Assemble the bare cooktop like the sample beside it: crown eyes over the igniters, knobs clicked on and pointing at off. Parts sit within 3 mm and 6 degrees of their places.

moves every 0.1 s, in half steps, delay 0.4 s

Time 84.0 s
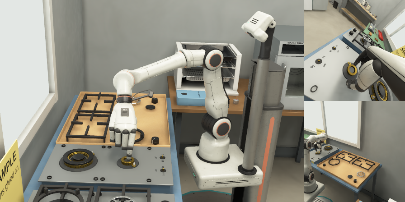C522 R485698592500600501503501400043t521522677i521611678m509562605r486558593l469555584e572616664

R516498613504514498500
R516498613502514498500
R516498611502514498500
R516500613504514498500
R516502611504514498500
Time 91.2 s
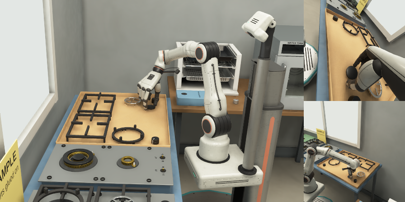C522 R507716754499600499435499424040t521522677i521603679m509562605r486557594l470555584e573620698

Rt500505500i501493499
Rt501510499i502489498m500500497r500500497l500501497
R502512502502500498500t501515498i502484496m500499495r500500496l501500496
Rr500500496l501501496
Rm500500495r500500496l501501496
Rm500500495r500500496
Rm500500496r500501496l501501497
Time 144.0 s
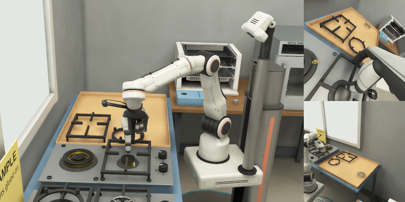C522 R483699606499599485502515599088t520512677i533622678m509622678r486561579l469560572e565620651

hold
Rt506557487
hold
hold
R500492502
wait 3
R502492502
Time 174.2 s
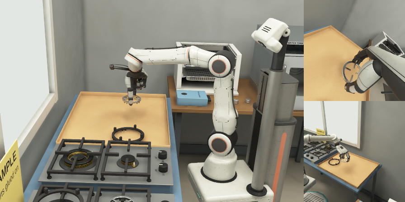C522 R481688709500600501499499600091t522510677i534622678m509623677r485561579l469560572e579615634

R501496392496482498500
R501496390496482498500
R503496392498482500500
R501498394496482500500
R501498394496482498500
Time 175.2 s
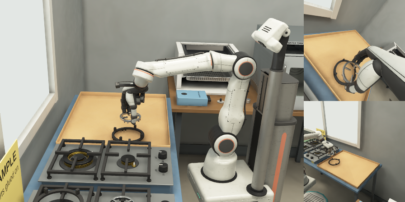C522 R482687649500600502467498594091t522510677i534622678m509623677r485561579l469560572e600615631

R501500392498482498500
R501500392498482498500
R501502392496482498500
R501504394496482498500
R501508402496484498500
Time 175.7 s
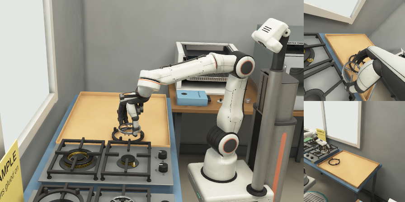C522 R483687620500600502452498588091t522510677i534622678m509623677r485561579l469560572e598615634

R500510412496486500500
R500516440496490500500
R500518466
R499512486
R498504496498498500500
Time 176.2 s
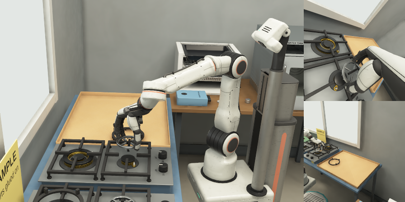C522 R483689591500600502439499579091t522510677i534622678m509623677r485561579l469560572e590614631

R498498502
hold
hold
hold
hold
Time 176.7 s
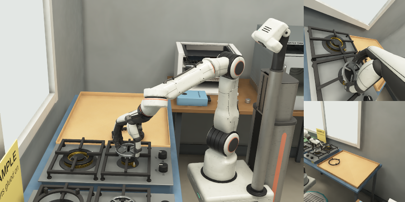C522 R483692584500600501436499576091t522510677i534622678m509623677r485561579l469560572e586614628

R500498504
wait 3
R502500502500502500500
R502502500500504500500
R500506500
R500506500500502500500
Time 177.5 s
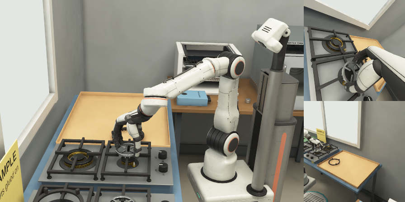C522 R483692585500600501436500576091t522510677i534622678m509623677r485561579l469560572e587614628

R500506502
R500506502
R500506502t502527498i498487500m500486499
R502506502
R502504502
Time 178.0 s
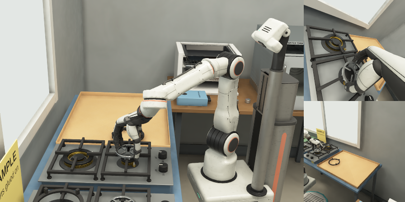C522 R483694584500600501437500578091t522510677i534622678m509623677r485561579l469560572e586615627

hold
hold
R500498502500500500500
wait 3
R500498502
hold
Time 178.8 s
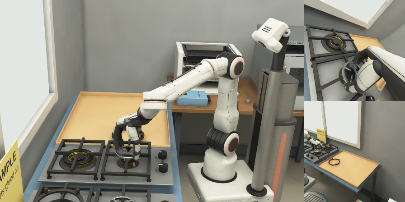C522 R483695585500600501437499578091t522510677i533622678m509623678r485561579l469560572e586615627

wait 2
Rt501519499i499491500m500490499
Rt500505500i500497500m500497500r501500500l499500500
Rt500499500i500501500m500501500
Rt500499500i500502500m500501500
Rt500499500i500502500m500502500
Rt500498500i500502500m500502500r499500500l501500500
Rt500494500i500506500m500506500r499499502l501500502
Rt500493500i500507500m500507500l502497506
Rt499495500r500497508l501498504
Rr500498505l501498507
R502498502r501496506
R502488502r500497505l500500504
R502476504t500501500l501500502
R499464514498498498500r500500503l501500502
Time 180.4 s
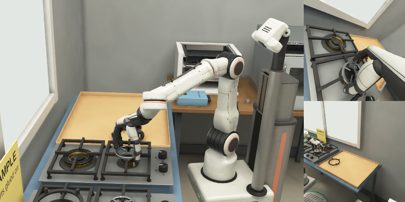C522 R483695585500600501437499578110t522501677i534631678m509632678r486559583l469557576e586615627

R494458528498496498500r500501502
R489462549496494496500l500499502
R484470565494490494500t500503500i500498500m500497500r500501502
R481478575494490494500t500509500i500492500m500491500
R481486577494490496500t500512500i500489500m500488500r500501501l501500500
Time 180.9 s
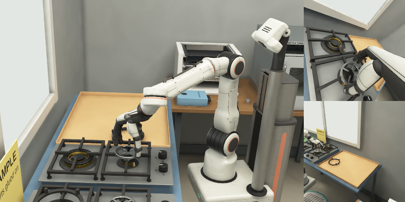C522 R483690586500600500437500577110t521501677i534632678m509632678r486555591l469556583e587614628

R481490579496488496500t500511500i500489500m500488500l501500500
R481492581496488496500t500511500i500489500m500488500
R481496581496490494500t500510500i500489500m500488500
R481498581496490494500t500510500i500488500m500488500
R479500580496490496500t500509500i500488500m500488500
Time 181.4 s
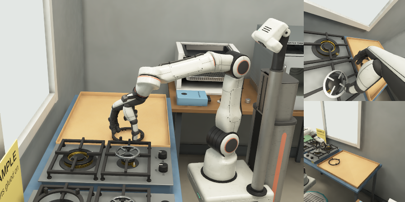C522 R479683602506600495430508571093t522509677i534624678m509624678r486557594l469555584e594615633

R479500582496490496500t500509500i500487500m500488500
R479502582496490494500t500510500i500487500m500487500
R481504579496488494500t500510500i500494500m500494500
R481506577498488494500t500511500i500494500m500495500
R481506579498490494500t500502499i500496499m500497499r500500499
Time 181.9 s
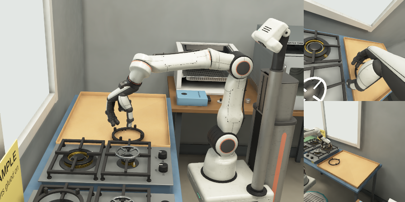C522 R474682624513599490424516562058t522525677i534605678m509604678r486557594l470555585e596615631

R479510580498490494500t501509497i499492498m500493497r500501496l500500497
R481514577498490494500t500503500i500499500m500499500r499500500l501500500
R481520575498490494500t500507499i500497500m500498500r500500499l500500499
R483526573496490494500t501513497i499494498m500495498r500501497l500501497
R485538567498490496500t499498500i500502500m500501500r500500501l500500501
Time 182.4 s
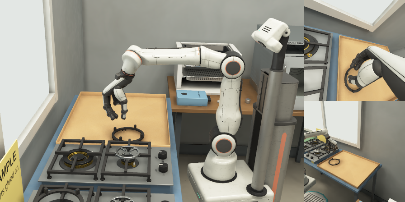C522 R469684646521597487419525553030t522539677i534591678m509591678r486557594l470555585e588614630

R486548559500492496500t499494502m500504501
R491562541500496496500m500505502
R494568524500498500500r500500501
R499564510
R502552502
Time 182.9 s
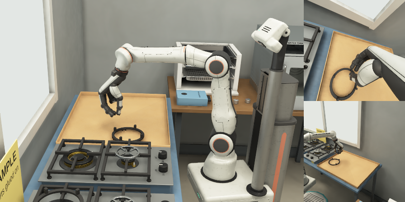C522 R464690666529595485416532543013t522550674i533585676m509586676r486558591l470556582e574616635

R502540500
R502526498500500500500
R502512498
hold
hold
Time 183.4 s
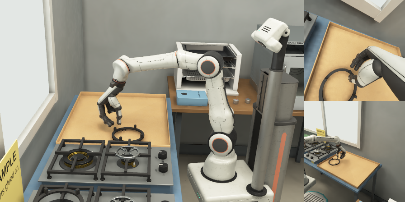C522 R462707673531594485415535540026t521542676i534590678m509590678r486557594l470555585e568617638

hold
hold
R502510498
R502520496
R502522496
R502516498
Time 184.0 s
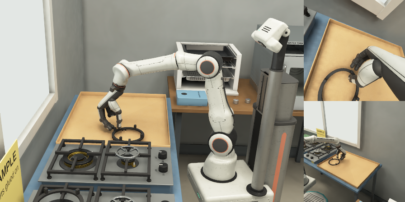C522 R462711673531594485415535540026t521542676i534590678m509590678r486557594l470555585e567617638

R502508500
R502504500500502500500i500502501
hold
Rt500503500i500501501m500498500
Rt500505500i501498501m500495500
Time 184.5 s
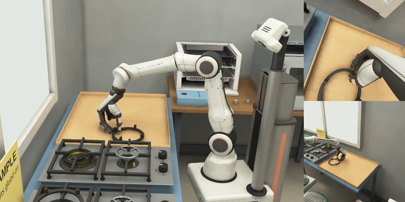C522 R462715672531594485415534540026t521542676i533589677m509590678r486557594l470555585e567618638

R504504500i501497501
Rt500504500i500496500m500495500
Rt500504500i500495500m500495500
Rt500504500i500496500m500495500
Rt500499500i500496500m500495500
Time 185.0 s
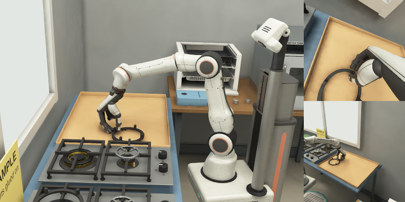C522 R462715672530594485415534541019t521546677i534586678m509587678r486557594l470555585e567618638

Ri500501500m500495500
Rt500502500i500501500m500500499
Rt501515497i499496499m500497498r500500498l501500498
Rt502525492i498490497m499492496r500500496l501500496
Rt503530488i497486495m499487494r500500496
